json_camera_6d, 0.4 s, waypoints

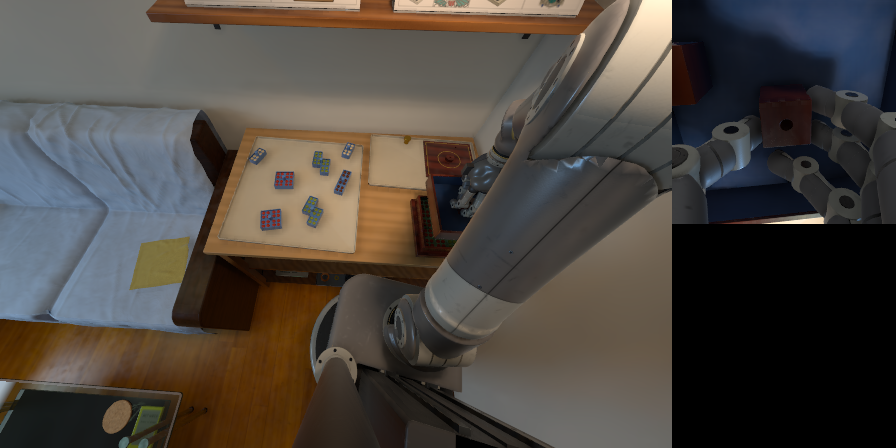R 403 -66 703, 0 53 85, -14 84 -52, 32, tips 0 -27 175, 30 25 179, 0 28 178, -30 -3 173. Base. Camera 788, 0 -45 -89
{"arm": {"position": [0.403, -0.066, 0.703], "rotation": [0.990, 0.119, -0.077, -0.142, 0.839, -0.525], "gripper": 0.032, "thumb": [0.000, -0.027, 0.175], "index": [0.030, 0.025, 0.179], "middle": [0.000, 0.028, 0.178], "ring": [-0.030, -0.003, 0.173]}, "base": [0.000, 0.000, 0.000]}

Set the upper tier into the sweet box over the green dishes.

{"arm": {"position": [0.403, -0.063, 0.711], "rotation": [0.990, 0.118, -0.079, -0.142, 0.840, -0.523], "gripper": 0.017, "thumb": [0.000, -0.008, 0.168], "index": [0.030, 0.010, 0.174], "middle": [0.000, 0.012, 0.174], "ring": [-0.030, -0.003, 0.173]}, "base": [0.000, 0.000, 0.001]}
